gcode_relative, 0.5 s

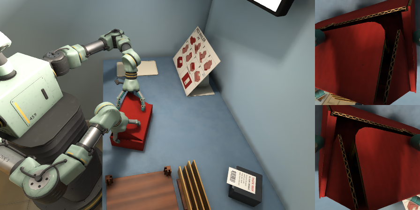R 442 124 105, -2 45 -89, 0 90 45, 128, tips 0 -73 146, 64 36 146, -61 34 147. L 414 259 106, 16 -41 -90, -35 82 -44, 130, tips 0 75 146, 63 -36 146, -61 -35 147. Base. Camera 750 -346 870, -20 64 -74, 93 36 5

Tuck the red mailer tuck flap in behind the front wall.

T1 G91 G1 X5.9 Y0.3 Z-3.1 A-1.9 B0.4 C-5.5 S125.0
T1 M100 (thumb) 0.0 2.4 0.7
T1 M100 (index) -1.2 -0.2 0.6
T1 M100 (middle) -1.9 1.8 -0.1
T2 G91 G1 X5.1 Y2.1 Z-2.8 A1.5 B1.3 C5.5 S114.3
T2 M100 (thumb) 0.0 -3.3 1.4
T2 M100 (index) -2.0 0.1 0.5
